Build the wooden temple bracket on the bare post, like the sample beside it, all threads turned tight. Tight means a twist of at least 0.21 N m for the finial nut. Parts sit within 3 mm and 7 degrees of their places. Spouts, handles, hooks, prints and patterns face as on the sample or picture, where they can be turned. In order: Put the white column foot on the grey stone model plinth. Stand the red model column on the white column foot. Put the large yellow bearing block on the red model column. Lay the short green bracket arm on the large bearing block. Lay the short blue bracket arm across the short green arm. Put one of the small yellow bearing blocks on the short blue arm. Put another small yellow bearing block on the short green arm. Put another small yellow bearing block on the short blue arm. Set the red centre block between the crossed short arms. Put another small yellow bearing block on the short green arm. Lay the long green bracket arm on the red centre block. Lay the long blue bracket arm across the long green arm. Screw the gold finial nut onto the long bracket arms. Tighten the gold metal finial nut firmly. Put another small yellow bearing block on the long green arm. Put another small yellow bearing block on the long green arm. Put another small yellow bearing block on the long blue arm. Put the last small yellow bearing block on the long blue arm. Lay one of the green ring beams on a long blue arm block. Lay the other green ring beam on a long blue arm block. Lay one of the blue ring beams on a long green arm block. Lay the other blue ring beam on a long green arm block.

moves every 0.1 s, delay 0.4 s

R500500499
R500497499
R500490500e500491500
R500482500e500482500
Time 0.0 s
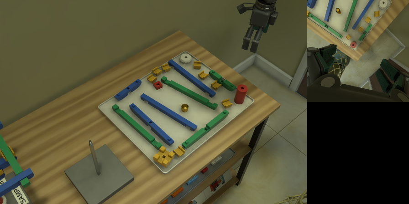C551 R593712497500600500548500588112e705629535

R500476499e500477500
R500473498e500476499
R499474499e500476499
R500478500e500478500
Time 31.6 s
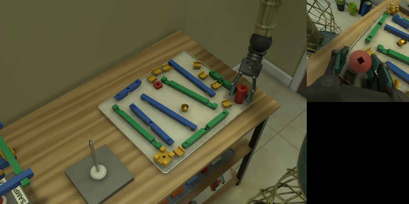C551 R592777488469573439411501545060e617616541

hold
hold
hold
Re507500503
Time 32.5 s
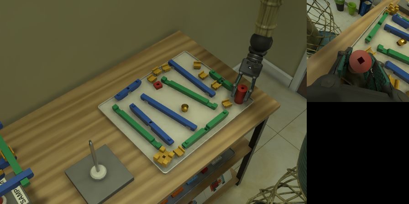C551 R592777487469573439411501546041e618616542

R499494499
R498485499e507486495
R492478495501501500500e504479491
R483474490500503500500
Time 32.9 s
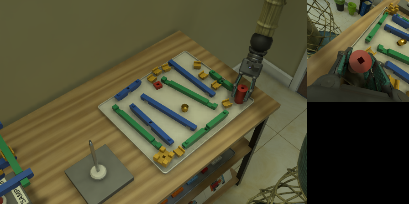C551 R592777488469573439411501546041e629618546

R473474486500506500500
R464479483500509500500
R458481480500510501500
R455481479499510501500e518512510
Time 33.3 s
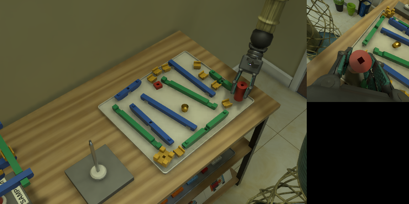C551 R590770486468573440412500547041e634614545

R454481478499511501500e522521515
R453481477500511501500e528535521
R455481478500511500500e535553528
R455480479499511500500e529563528
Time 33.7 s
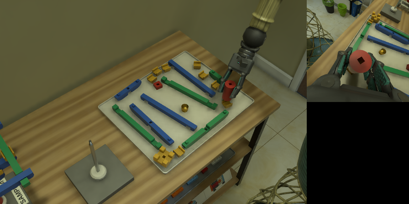C551 R574761479461574445419500558041e635609543

R454480480499511501500e509555520
R453481480500511502500e487537510
R452480479500512502500e475527504
R453480478500511501500e467522500
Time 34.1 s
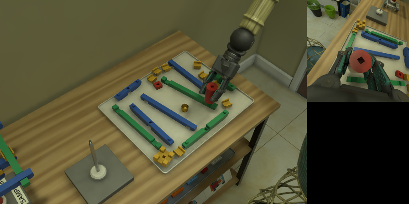C551 R554753469453574452429501570041e644622551

R454480479500511501500e463516497
R454481479500511501500e457509492
R453481478499511501500e454504488
R452481478500511501500
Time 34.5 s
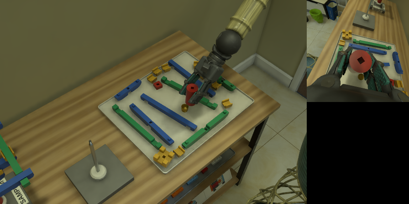C551 R534745460446574460441500581041e639638556

R453481478500511501500
R454481478500511501500
R454481478500511501500
R454482478500511501500
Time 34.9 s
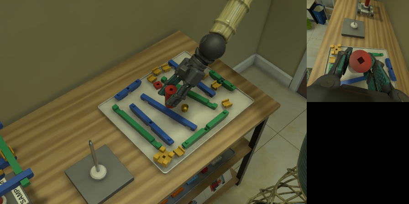C551 R516738452441574468453500588041e620641552

R453481478500511501500
R453481478500510501500
R454481478500510500500
R455481479500511500500
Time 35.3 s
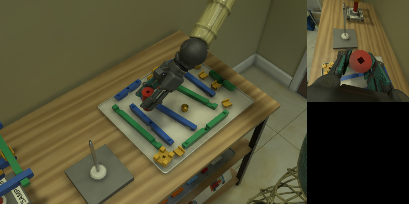C551 R496730442436574478468500595041e600638542

R455481479500511501500
R455481479500510501500
R458482480500510501500
R462483481500509501500e472496466
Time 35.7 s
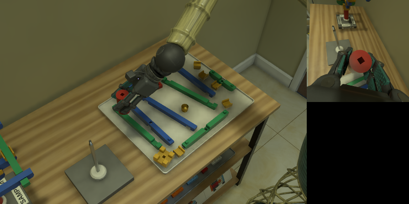C551 R476722433433574488482500598041e581633529

R467486484501508501500e477499471
R472489488500506501500
R479491490500505500500
R485493493500504500500
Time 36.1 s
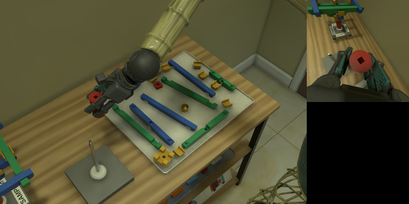C551 R455713423432573500500500600041e567628513

R491496496
hold
R500501500
hold
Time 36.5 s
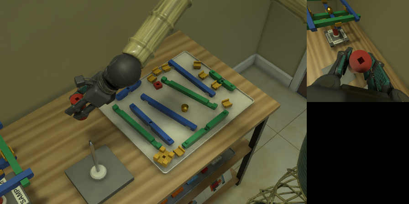C551 R444709417432573506509500600041e558628501

hold
hold
hold
R500500500
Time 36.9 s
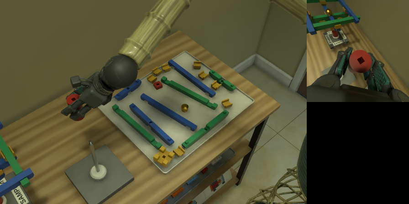C551 R442709417432573507510500600041e557627499

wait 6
R503500495
R507500490
R510500482
R513500477501501500500e494497489
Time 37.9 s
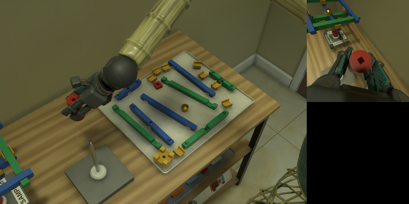C551 R442709417432573507510500600041e557627499

R514501476e494498489
R513501477
R511500480500500499500
R509500484
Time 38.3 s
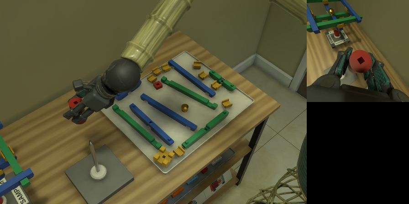C551 R445709413432573506510500600041e556627497

R507503489
R504506493
R502505497
R500503499
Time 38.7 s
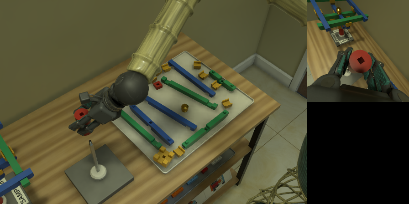C551 R450709403432573508511499599041e553625492

hold
hold
hold
hold
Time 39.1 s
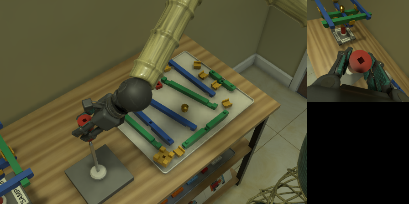C551 R452711400433574508511499599041e552625490

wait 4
R501504500
R501509500
R500511500e497509502
R500509500
R500506500
hold
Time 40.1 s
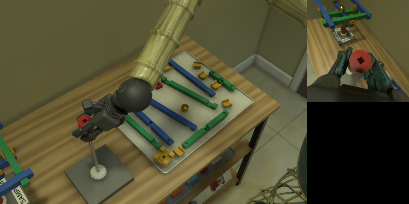C551 R452712400433574508511499599041e552626490

hold
hold
hold
R500501500
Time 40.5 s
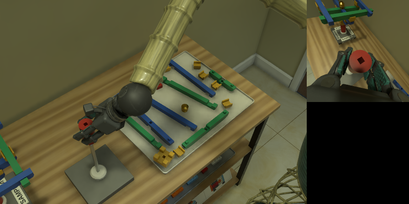C551 R452716400433574508511499599041e551629490

R500503500
R500505500
R500505500
R501505500
R501504500
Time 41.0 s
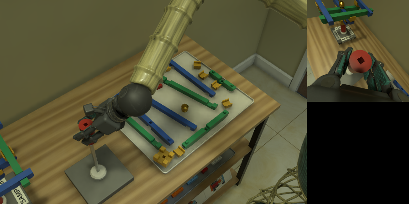C551 R452717400433574508511499599041e551629490

R500504500
R500505500
R500505500
R500505500
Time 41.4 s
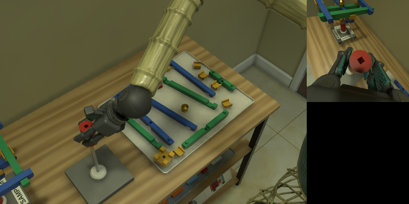C551 R452719400433574508511499599041e550630490

R500504500
R501505499
R501505499
R500504500
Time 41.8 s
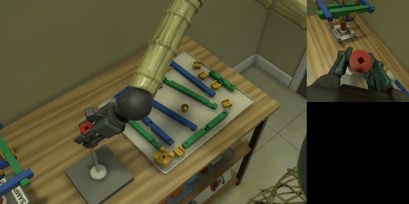C551 R452721400433574508511499599041e550631490

hold
hold
R501500500
hold
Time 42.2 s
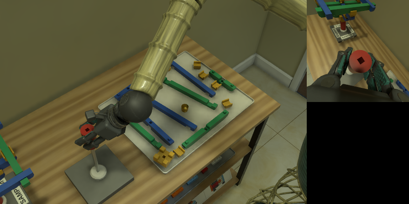C551 R452723400433574508511499599041e549632490

R501501500
R501509500
R500519500
R500527501
R500531500
R501534500
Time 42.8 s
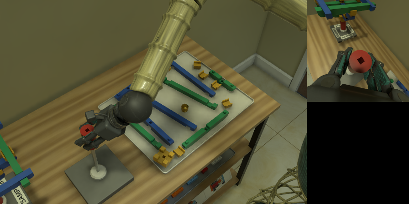C551 R452724400433573508511500599041e549632490

R500533500
R500533500
R500532501
R500533501
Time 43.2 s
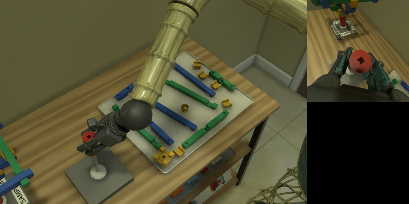C551 R452734400433574508511500599041e547638489

R500533501
R500531501
R500527500
R500520501
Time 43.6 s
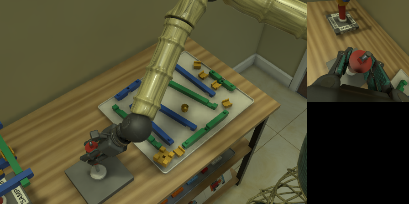C551 R452749400433574508511499599041e543646486

R500513501
R500510501
R500509501
hold
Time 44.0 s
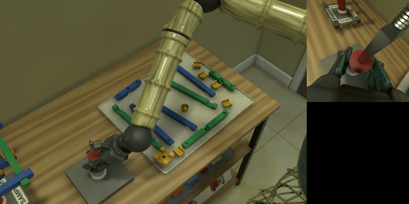C551 R452762400433574508511500599041e541655485

R500503501
hold
hold
R500502501
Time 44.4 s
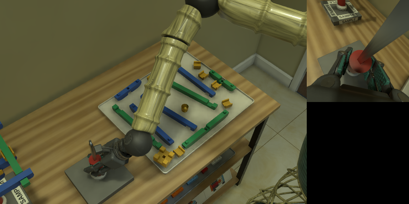C551 R452766400433574507511500599041e540658484

R500501501501500500513
hold
hold
R500498499500500500500
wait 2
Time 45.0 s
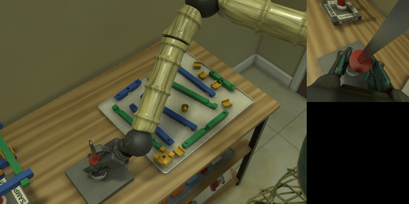C551 R452767400433573508511500599049e540658484

R500500500
hold
hold
R500490500
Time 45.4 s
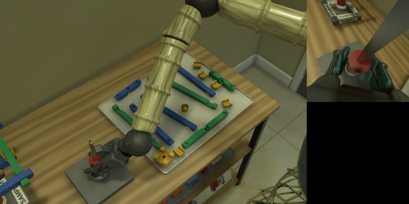C551 R452767400433573508511499599054e540658484

R500478500
R501464499
R502458499500499499516e508473507
R505462501500497498500e511472511
R512474503499494496500e512476513
R519489504499491493500e513481516
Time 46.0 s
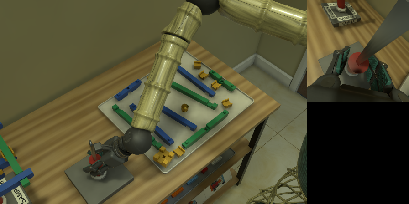C551 R452762400432573508511499599054e541655485

R525502506500487490500e513487518
R528508507501485489500
R530510507501485489500
R531511507501485489500
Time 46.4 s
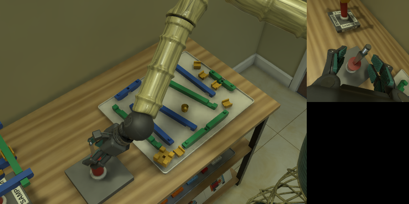C551 R455747401434575504506500600070e545643489

R530511508502484489500
R531511508503484489500e509491509
R531510508503484489500e508494508
R532511508504484488500e507496508
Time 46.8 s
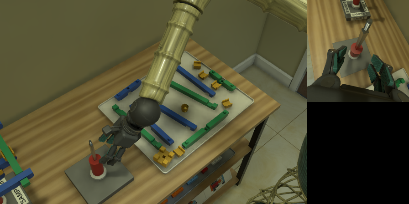C551 R467749403447584493485499599070e551637496

R532511508505484489500e505498506
R530511508506484490500e503500505
R530511508506484490500e502501504
R531511508507484490500e501502503
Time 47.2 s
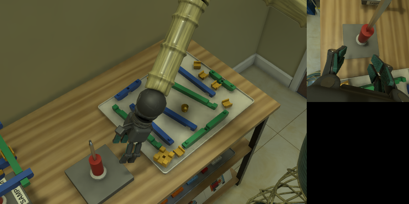C551 R480753407463592486463499593070e555633500

R532511508507484490500
R531510508508485491500
R529510508508486492500
R525510507507487494500e497501496
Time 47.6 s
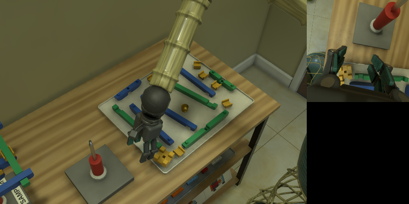C551 R493758410480597486442500581070e557632503

R519511506506490495500e496504496
R512515504504494497500e494507495
R506519501502497498500
R502517500
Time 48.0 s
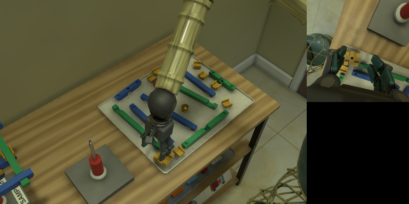C551 R507762414495600494425500566070e557632502

R501512500
R500506500
R500503500
hold
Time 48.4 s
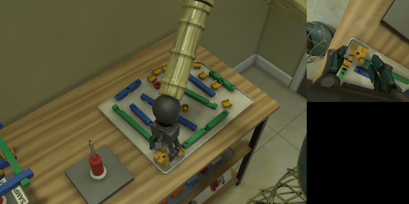C551 R512767416500600500418500558070e555635500

hold
hold
hold
hold
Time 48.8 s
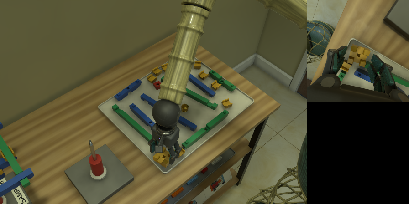C551 R513772416500600500418500557070e553637499

R499507500
R499514500e496512499
R499515500
R500511500
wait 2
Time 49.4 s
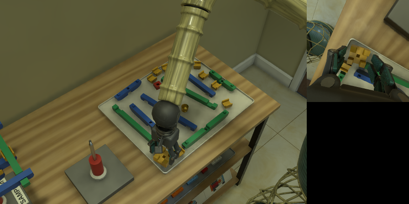C551 R512774416500600500418500557070e553637499

R500500500
R500500500500500500476
hold
hold
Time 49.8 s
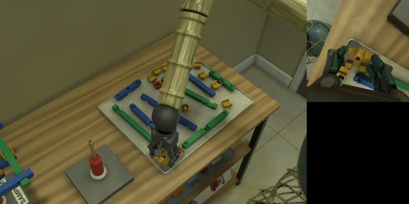C551 R512778416500600500418500557070e552641499

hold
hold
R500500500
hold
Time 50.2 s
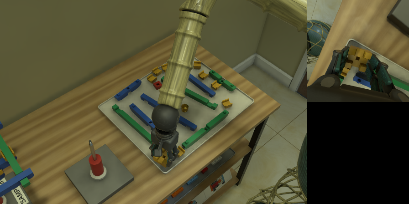C551 R512778416500600500418500557056e552641499

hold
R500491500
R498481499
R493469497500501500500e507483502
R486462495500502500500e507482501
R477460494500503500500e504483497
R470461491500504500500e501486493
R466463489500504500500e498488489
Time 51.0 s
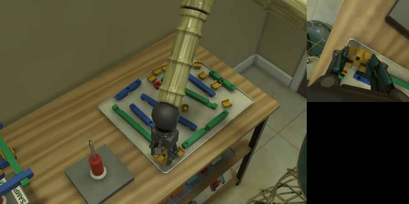C551 R512774416500600500418500557055e553638499

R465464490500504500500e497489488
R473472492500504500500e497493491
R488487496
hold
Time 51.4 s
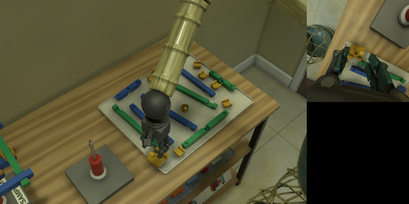C551 R503757414500600500421500561049e555631498

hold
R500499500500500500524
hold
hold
